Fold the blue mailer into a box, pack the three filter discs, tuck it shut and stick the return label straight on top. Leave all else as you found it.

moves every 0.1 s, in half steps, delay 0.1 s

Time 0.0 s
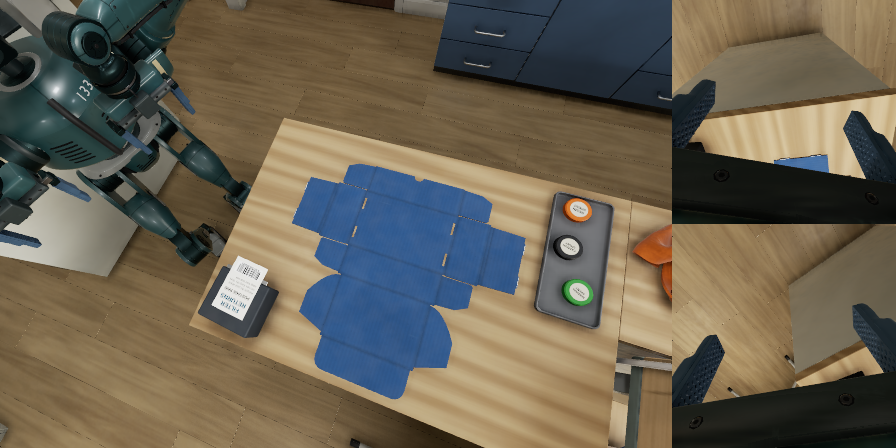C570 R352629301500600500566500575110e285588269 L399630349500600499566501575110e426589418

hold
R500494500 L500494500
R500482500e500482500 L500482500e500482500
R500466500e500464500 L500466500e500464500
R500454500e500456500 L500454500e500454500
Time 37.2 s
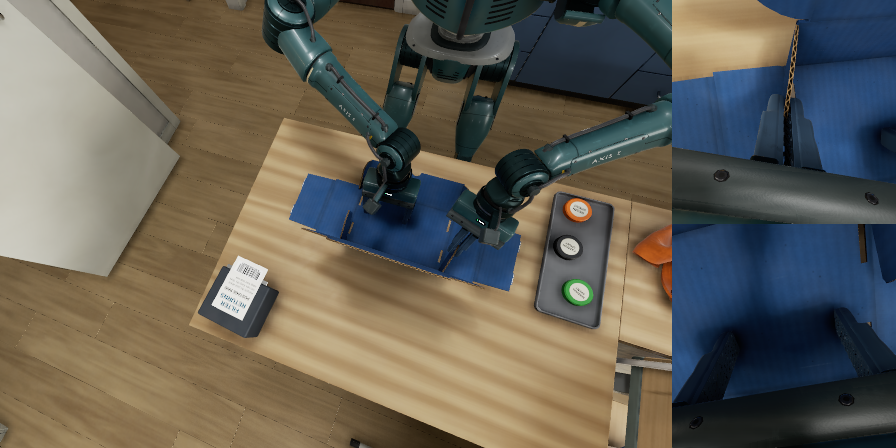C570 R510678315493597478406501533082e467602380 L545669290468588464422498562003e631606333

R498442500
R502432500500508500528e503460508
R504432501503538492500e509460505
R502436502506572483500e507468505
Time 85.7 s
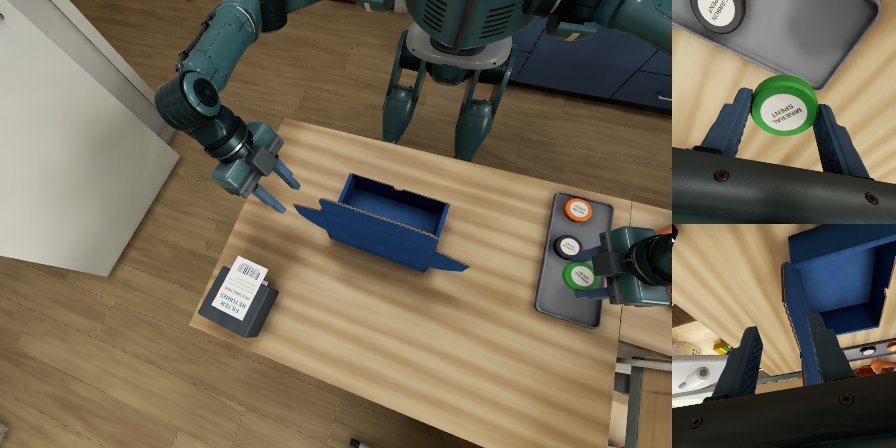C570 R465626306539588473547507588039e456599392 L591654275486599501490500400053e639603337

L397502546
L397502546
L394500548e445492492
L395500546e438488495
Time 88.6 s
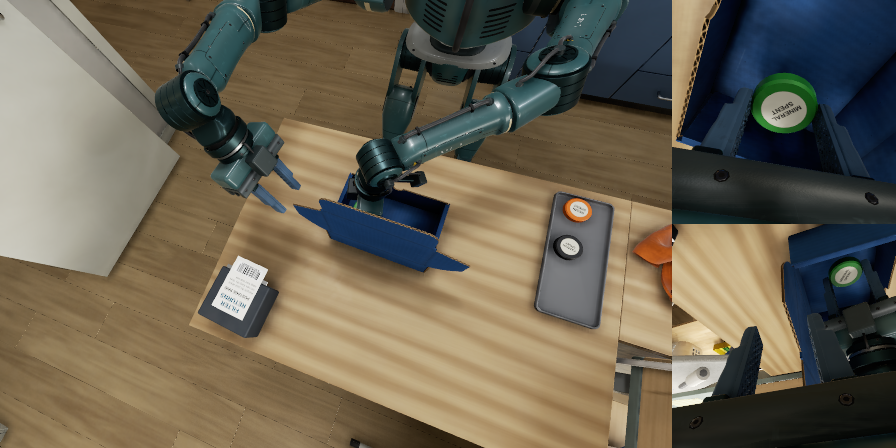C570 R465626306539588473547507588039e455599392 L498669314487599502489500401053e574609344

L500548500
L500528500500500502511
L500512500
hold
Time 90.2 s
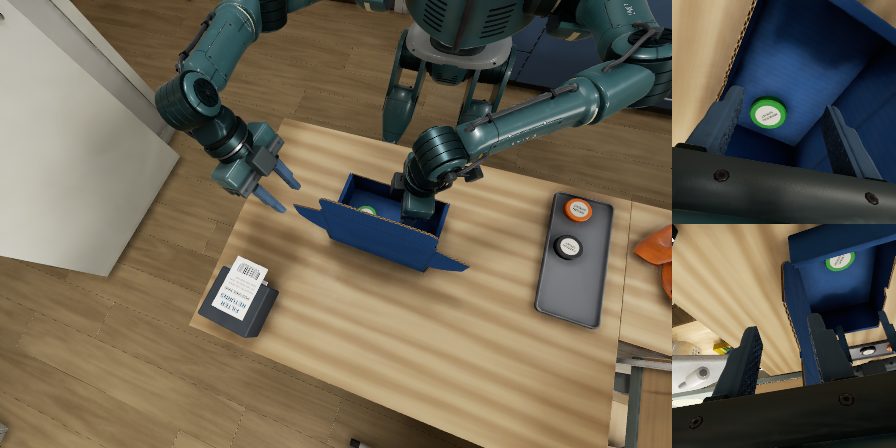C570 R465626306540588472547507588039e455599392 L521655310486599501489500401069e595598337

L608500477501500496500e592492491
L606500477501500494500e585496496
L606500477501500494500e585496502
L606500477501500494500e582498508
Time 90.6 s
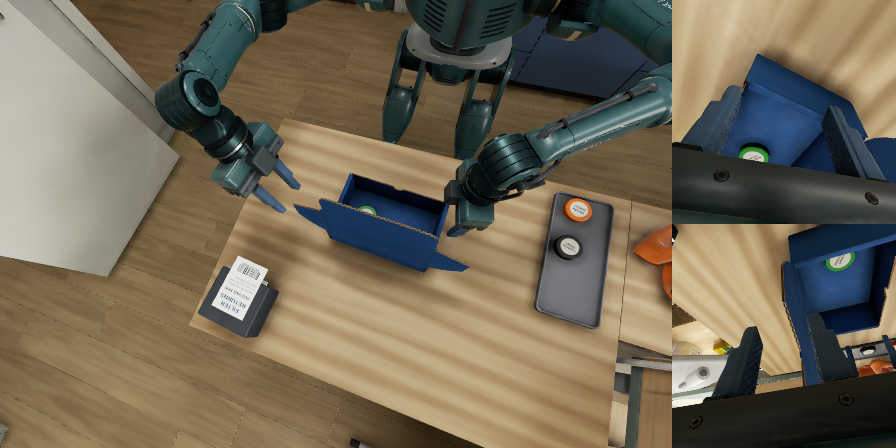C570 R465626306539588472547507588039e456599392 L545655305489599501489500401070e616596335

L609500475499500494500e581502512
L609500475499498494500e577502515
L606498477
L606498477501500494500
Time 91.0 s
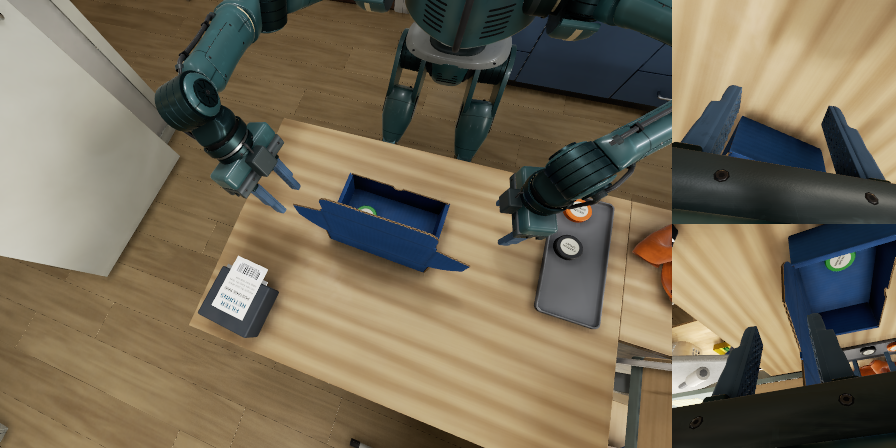C570 R465626306539588472547507588039e456599392 L568655300493600501490500401070e634596338

L606500477499500494500
L606500477499500494500e561508525
L606502477501500494500e557508526
L600512478501498494500e549512523
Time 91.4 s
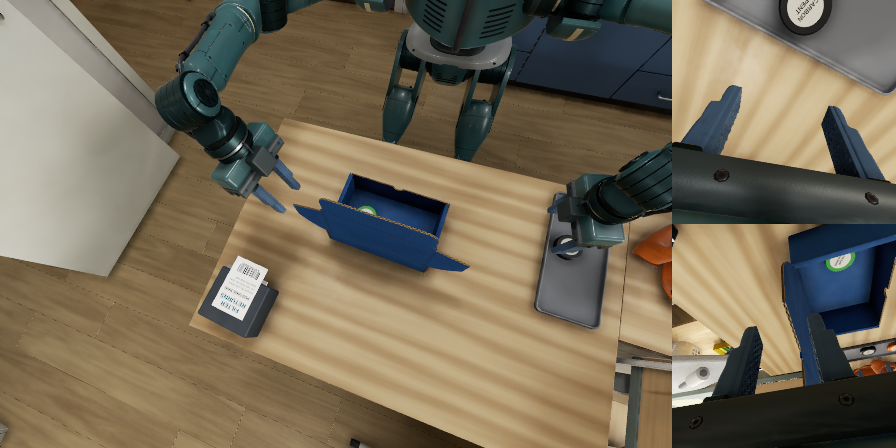C570 R465626306539588472547507588039e456599392 L592655295497600500489500401070e649599343

L575546484499498494500
L544572490
L519554497
L504520499500500498500
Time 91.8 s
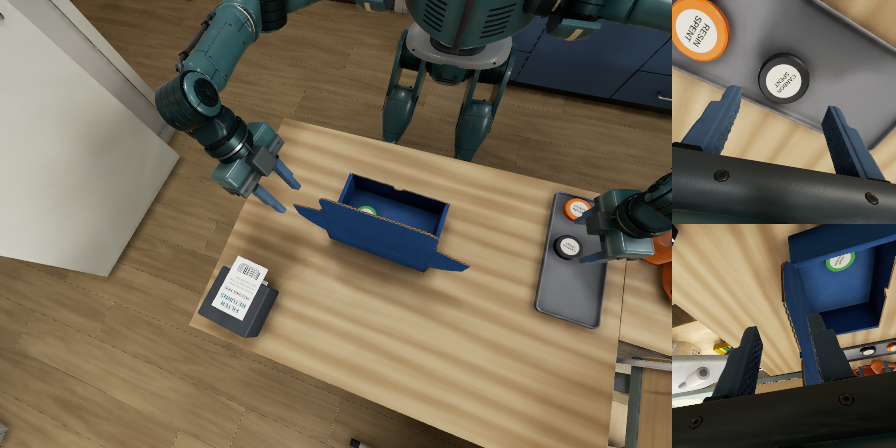C570 R465626306539588473547507588039e455599392 L606665292500600500490500400070e657603346

hold
hold
L500530502
L500558502
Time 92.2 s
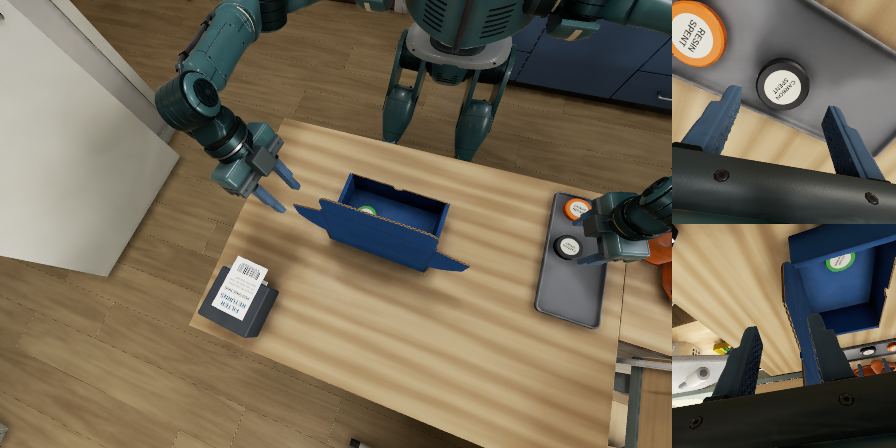C570 R465626306539588472547507588039e455599392 L606666292500600500490500400070e657604346

L502560502e499514496
L500542500500500500479
L498518500
L500506500
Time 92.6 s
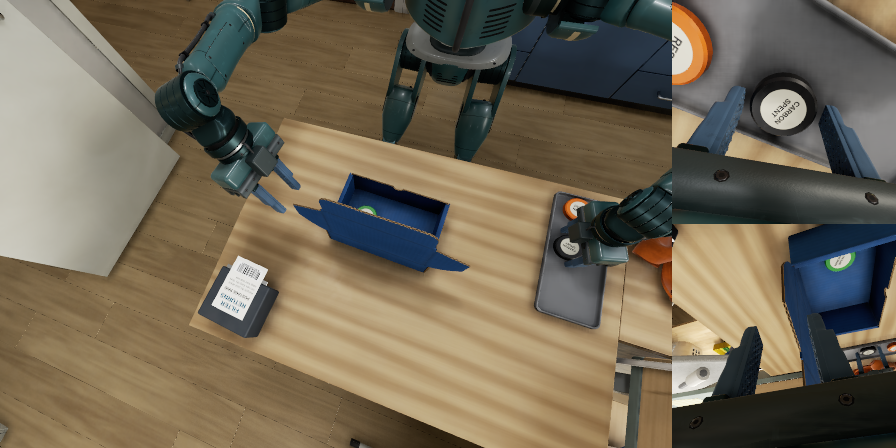C570 R465626306539588472547507588039e455599392 L606678293501600500490500400060e657607345

hold
L500498500
L500484500
L500462500
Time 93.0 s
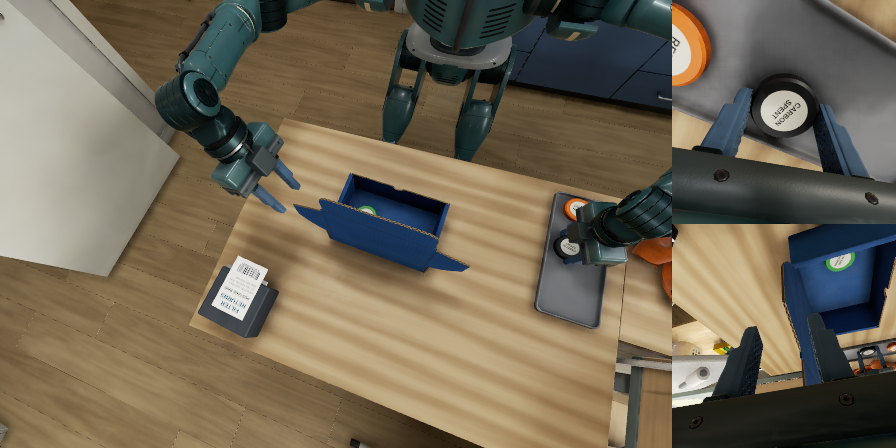C570 R465626306539588472547507588039e455599392 L606677293501600500490500400053e657608345

L498426500
L492400501
L465404507e478458499
L432428513
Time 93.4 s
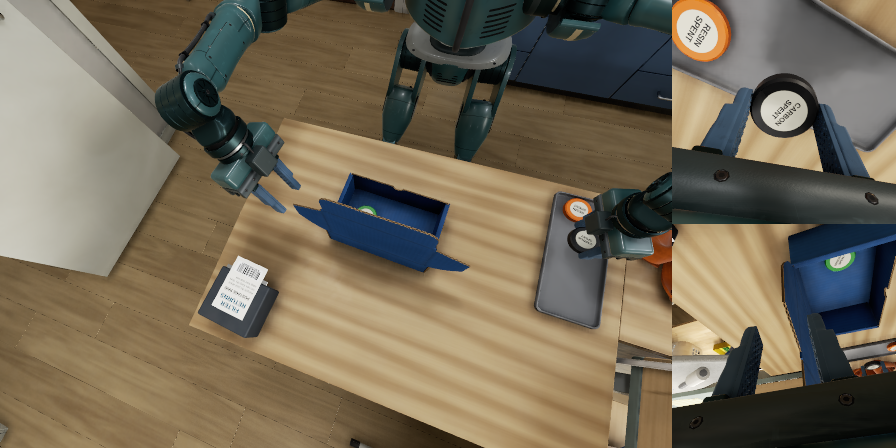C570 R465626306539588472547507588039e456599392 L605661293500600500490500400053e657604346

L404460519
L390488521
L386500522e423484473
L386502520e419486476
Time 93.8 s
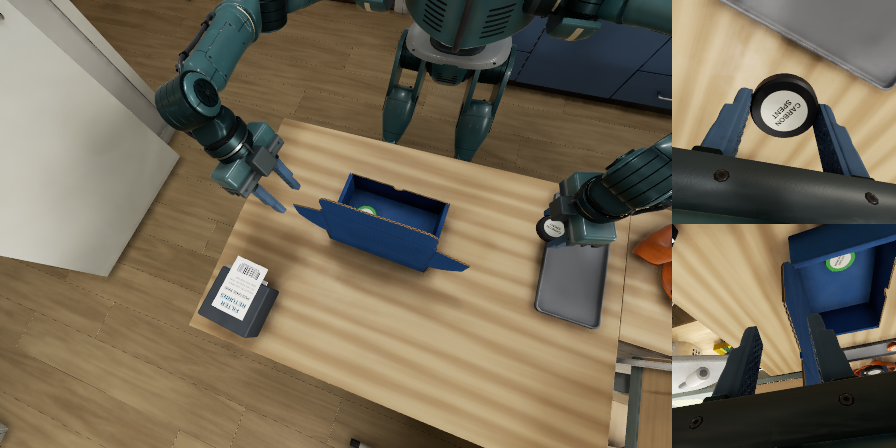C570 R465626306539588473547507588039e456599392 L583653297501600501490501400053e645597341

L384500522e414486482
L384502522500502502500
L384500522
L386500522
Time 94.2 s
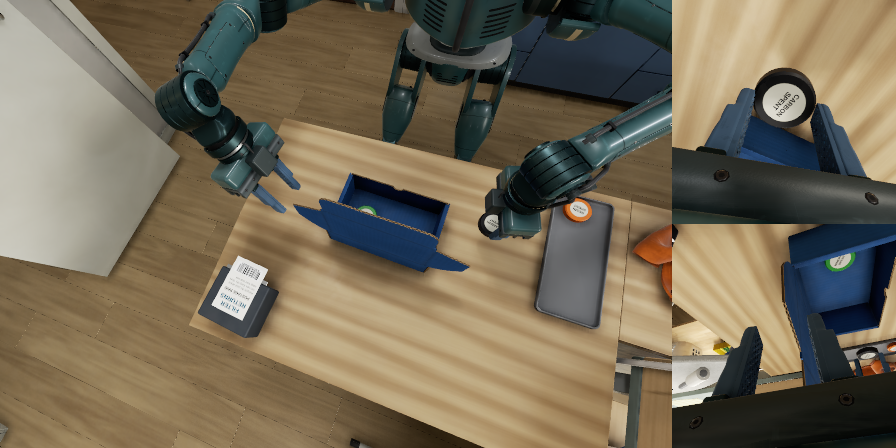C570 R465626306539588473547507588039e455599392 L558654301500600501489501401049e626595337

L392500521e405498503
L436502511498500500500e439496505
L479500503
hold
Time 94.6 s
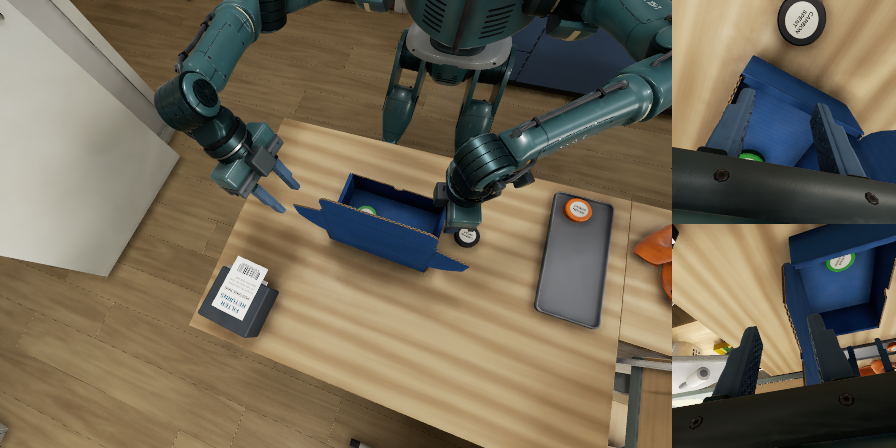C570 R464626306539588472547507588039e456599392 L540654304501600500489500401049e607595336

hold
hold
L529502492500500500521
L559508484
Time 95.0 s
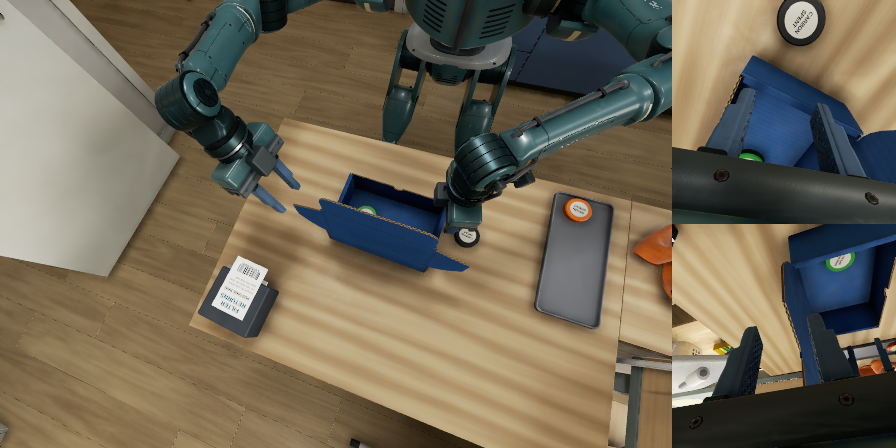C570 R465626306539588472547507588039e456599392 L541654304500600500489500401049e608595336

L567520481
L557534486
L538552491500502500500e533518495
L517566496e515522494
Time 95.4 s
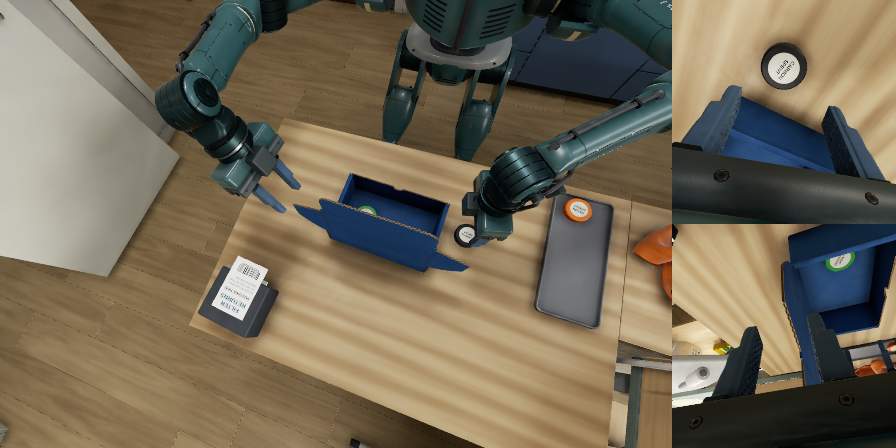C570 R465626306539588472547507588039e456599392 L554659301500600500489500401070e619597335

L506572499e503528492
L500572500e497530492
L500560500
L500542500
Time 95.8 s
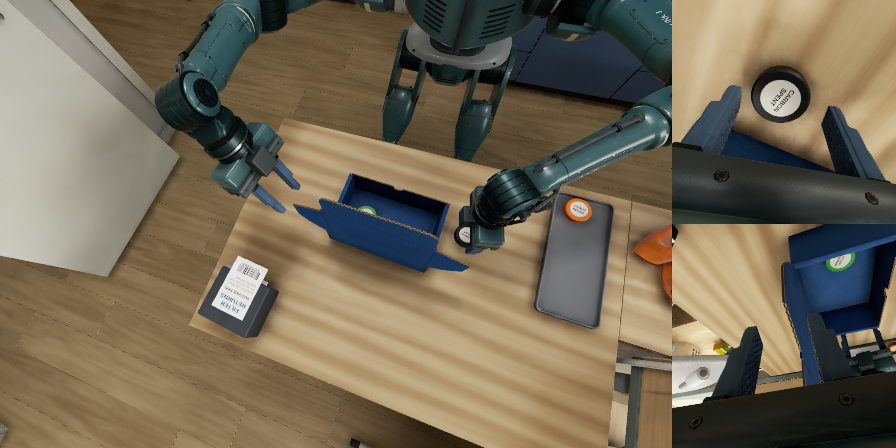C570 R465626306539588472547507588039e456599392 L555674300500600500489500401070e620603334

L500522502
hold
hold
L500500500500500500478
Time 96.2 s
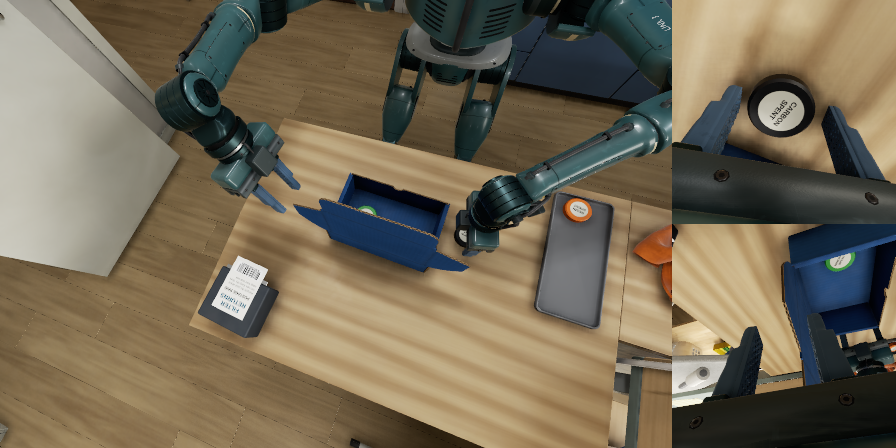C570 R465626306539588472547507588039e456599392 L555678300500600500489500401070e620606333

hold
hold
hold
hold
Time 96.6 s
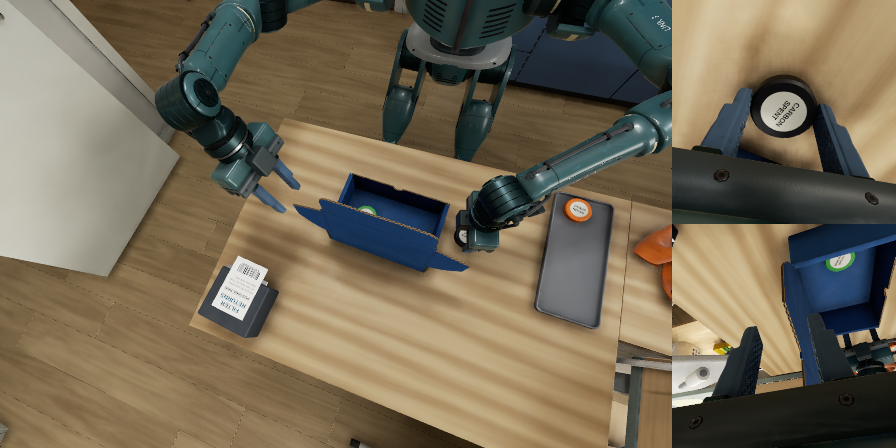C570 R465626306539588472547507588039e456599392 L555678300500600500489500401052e620606333

hold
L500496500
L500480500
L500458500
L500430498
L498410500e500458512
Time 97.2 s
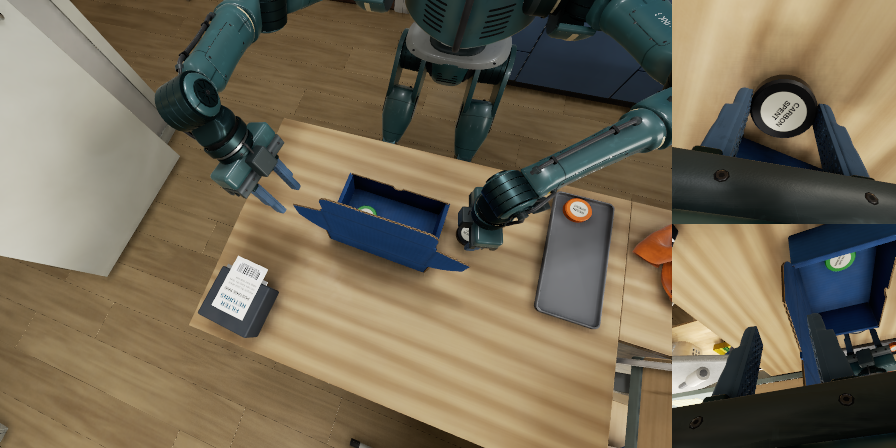C570 R465626306539588473547507588039e456599392 L555672300500600500489500401052e621604333

L485406504e484456512
L465418507e468464512
L438450513e443480506
L415482518e423496505
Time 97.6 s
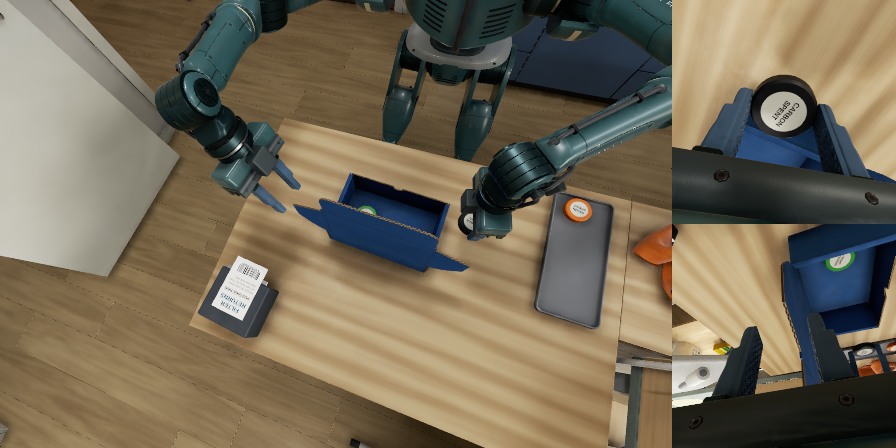C570 R465626306539588472547507588039e456599392 L550654301500600500489500401052e618596336

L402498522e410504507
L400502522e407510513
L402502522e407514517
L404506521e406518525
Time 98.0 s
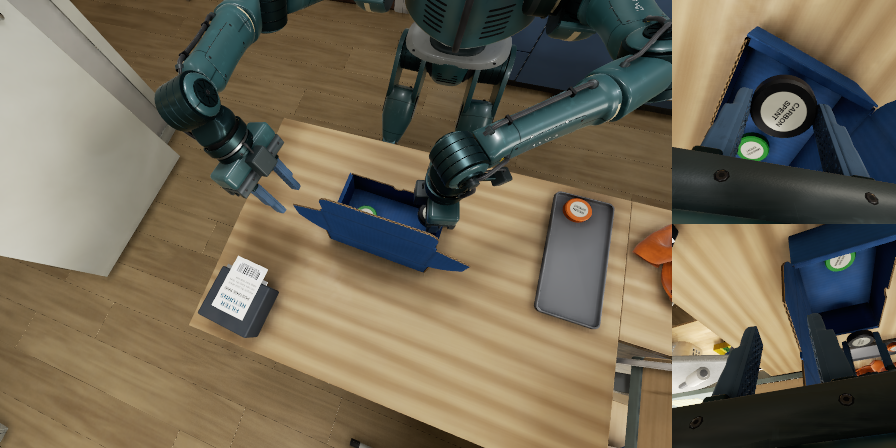C570 R465626306539588472547507588039e456599392 L529653306501600500489500401052e599596337

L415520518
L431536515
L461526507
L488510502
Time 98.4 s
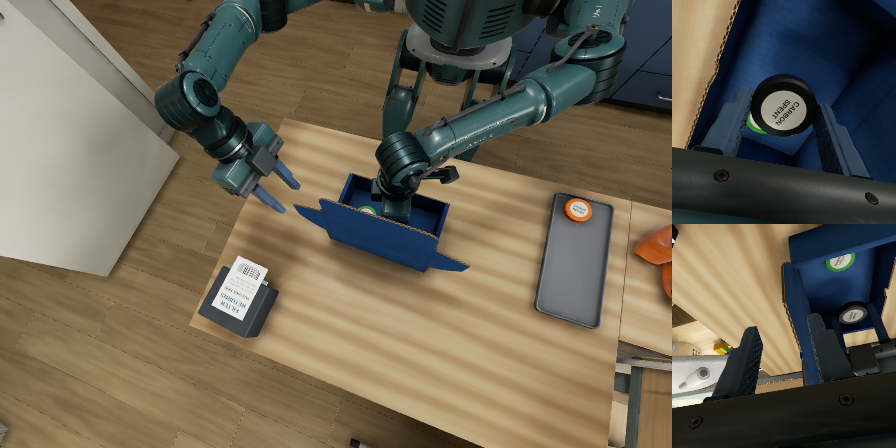C570 R465626306539588473547507588039e456599392 L512658309501600500489500401052e580602342

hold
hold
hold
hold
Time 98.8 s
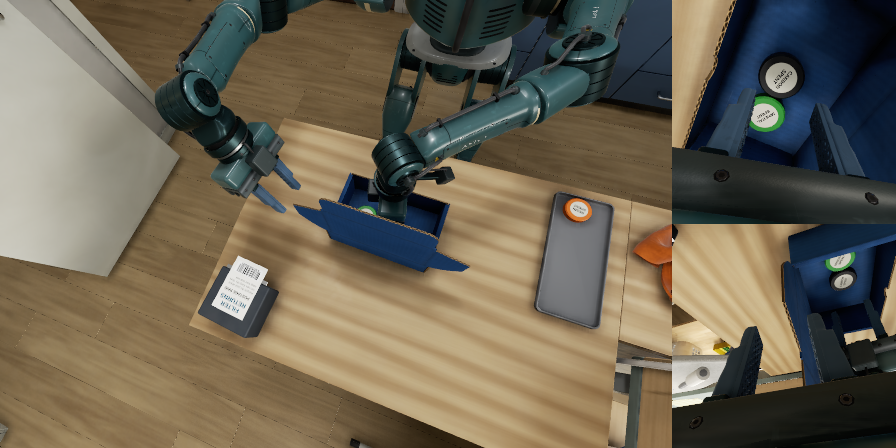C570 R465626306539588472547507588039e456599392 L512658309500600500489500401048e579603343

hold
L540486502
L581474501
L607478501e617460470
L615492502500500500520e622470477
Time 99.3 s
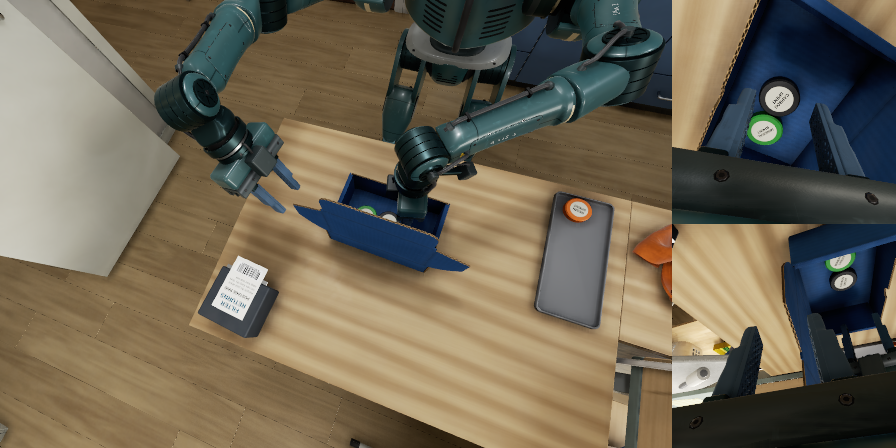C570 R465626306539588473547507588039e456599392 L523655310500600500489500401048e589599339

L619500503502496500500e623480485
L621500503502490500500e620486495
L621500503500478498500e615488504
L619500505500468498500e611492514
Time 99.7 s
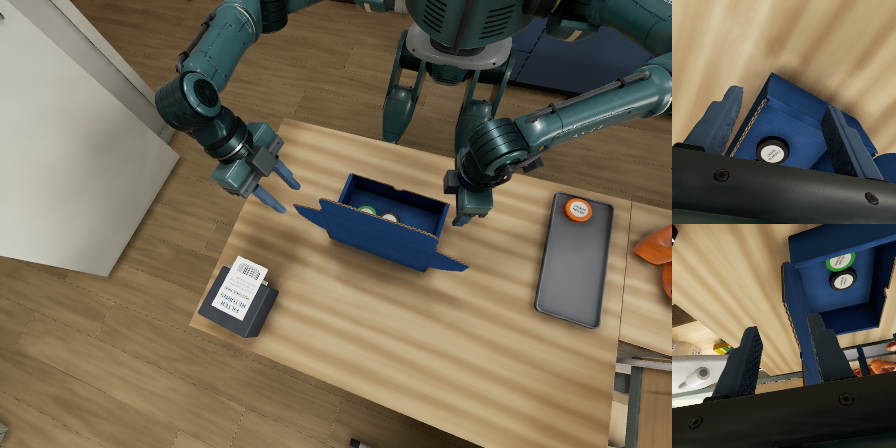C570 R465626306540588473547507588039e456599392 L548655311499600500494500400068e615594336

L619500505502464498500e610496522
L619500503502464498500e607502527
L619498503500464500500e604508533
L619500503500464500500e601514541
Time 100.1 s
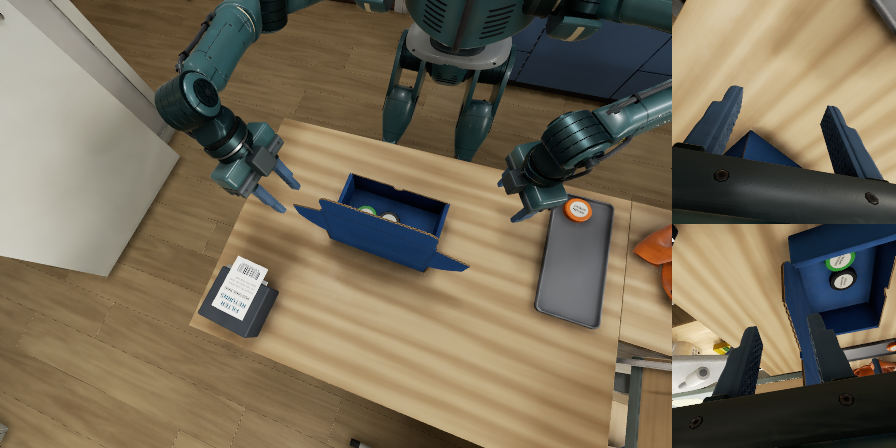C570 R465626306540588472547507588039e456599392 L574655312500600500520500402068e639593341

L617500502500464498500e595518546
L617500502500464498500e590524549
L617502502500464498500e585532553
L611510502500464500500e577538553
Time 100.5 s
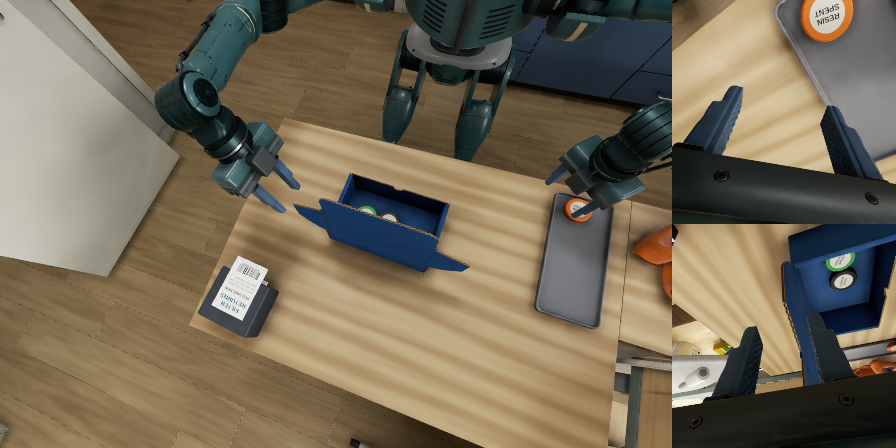C570 R465626306540588472547507588039e456599392 L599655313500600500546500411068e660597351

L583544502502464500500e553540538
L550572501502468498500e533540521
L522556501500480498500e515532506
L506520501e506512503
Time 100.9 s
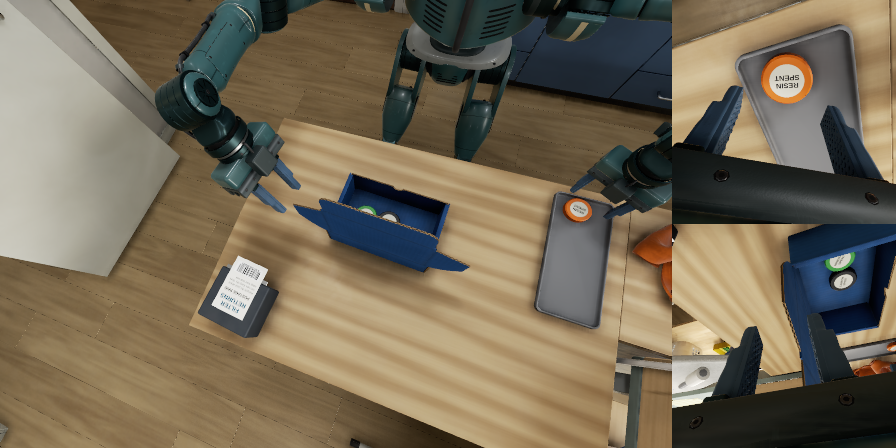C570 R465626306539588473547507588039e456599392 L615665313500600501566501425068e673606360

hold
hold
L500500500
hold
L500514498500500500496
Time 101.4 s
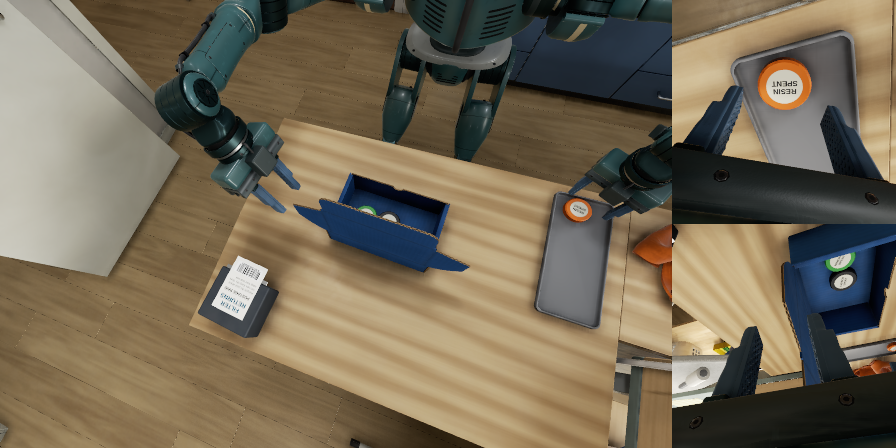C570 R465626306539588473547507588039e456599392 L615666313500600500567500426068e674607360

L503536496
L503550496
L500548498
L500538500
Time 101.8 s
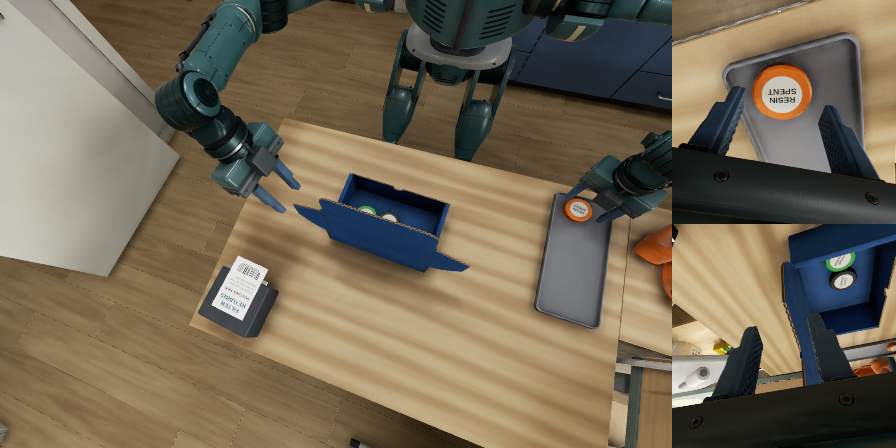C570 R465626306539588472547507588039e456599392 L615672313500600500567500426064e673609359

L500528500
L500516500500500500484e502514498
L500506500
hold
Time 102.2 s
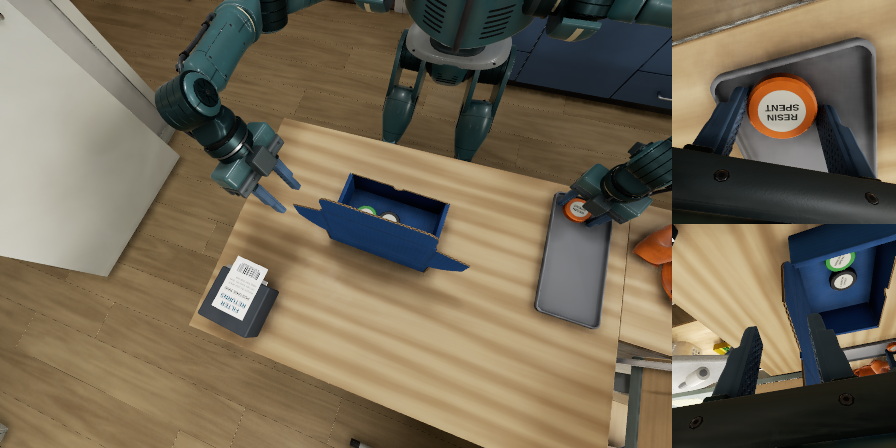C570 R465626306539588472547507588039e456599392 L615679313500600500567500426055e673611358

hold
L502494500
L502478500
L500446500
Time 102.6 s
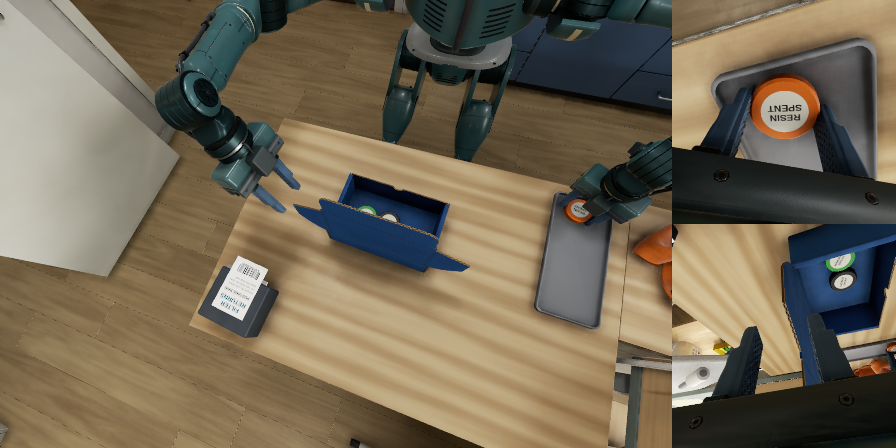C570 R465626306539588473547507588039e456599392 L616678313500600500567500426053e674612359

L498412500
L484400498500506500500
L458408496500514500500e469456479
L428434494500522498500
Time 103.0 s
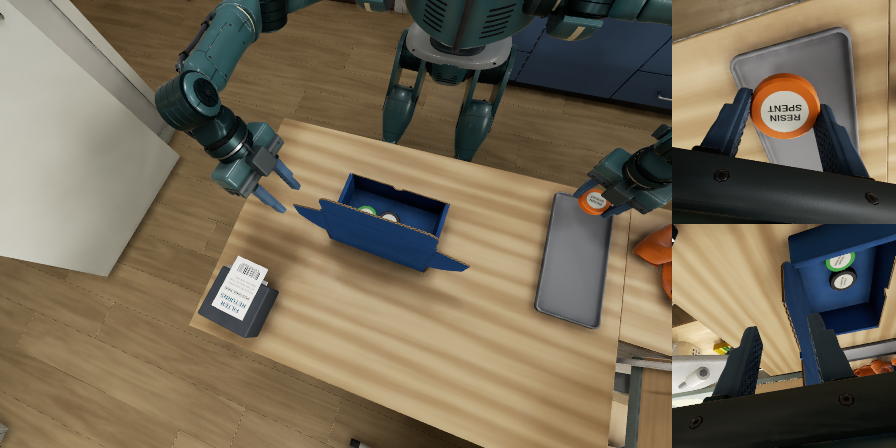C570 R465626306539588472547507588039e456599392 L613660312500600500565500424053e671606358

L402468490500528498500
L388494490500532500500
L386502490500534502500e414474449
L388500490500534502500e409476455
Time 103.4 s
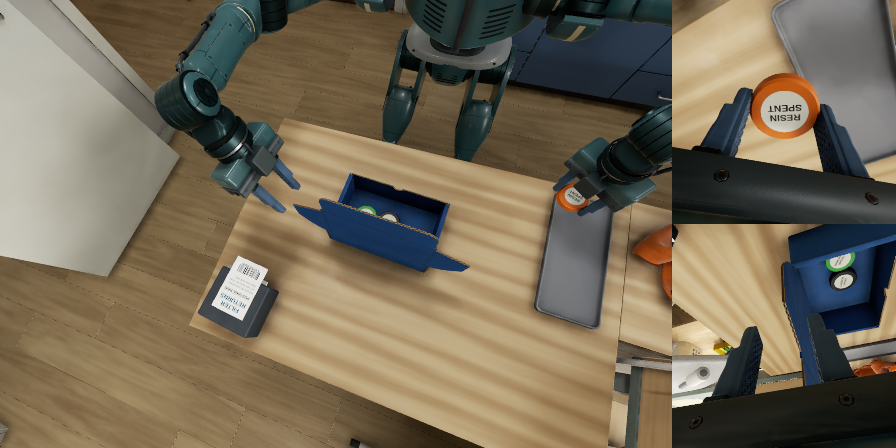C570 R465626306539588472547507588039e456599392 L595653311501600500550500413053e659600349

L388500490500534502500e405484458
L386502490500534502500e400492464
L386500490500532500500e397498469
L386500490500532500500e394500477
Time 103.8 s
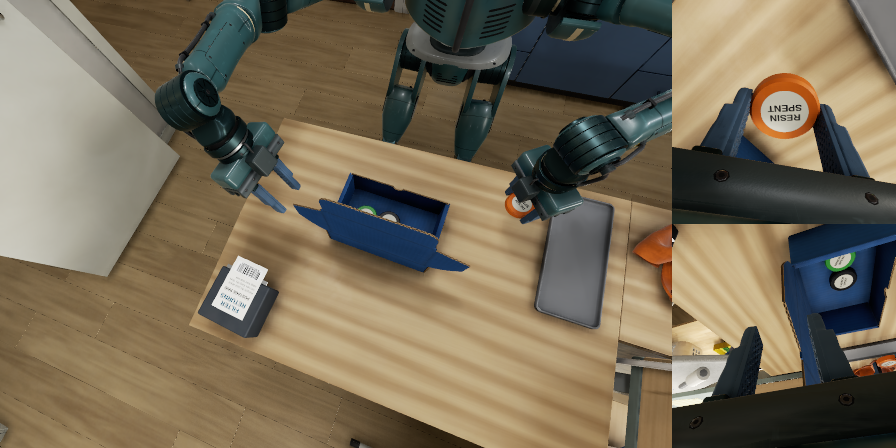C570 R465626306539588472547507588039e456599392 L570653308500600500526500403053e638596339

L386500490500534502500e391506483
L386500490498534502500e390510491
L386500490498534502500e387510500
L394510489498526500500
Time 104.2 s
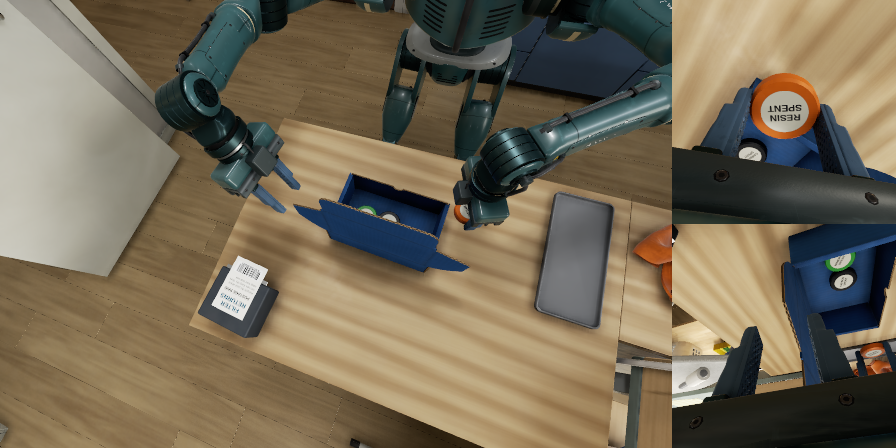C570 R465626306539588472547507588039e456599392 L546653306500600501501501400053e614597335

L406528491500514500500
L434532493
L473518494
L497502495498500502500
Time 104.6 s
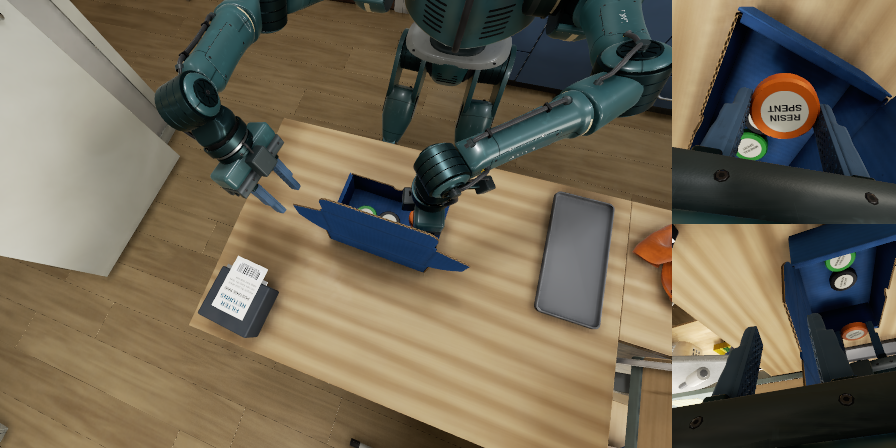C570 R465626306539588473547507588039e456599392 L526658304501600501488501401053e593603337

hold
hold
hold
L502538502
